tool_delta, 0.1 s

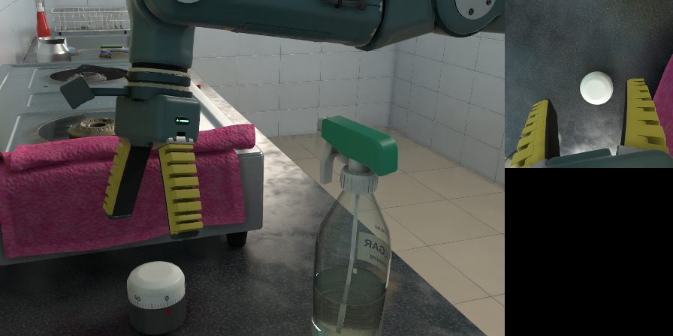R -105 255 490, -7 96 -28, -75 13 65, 84. Base. Camera 375, 0 36 93, 100 -1 0

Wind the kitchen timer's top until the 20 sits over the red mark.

R490503536500498500499 B500500500
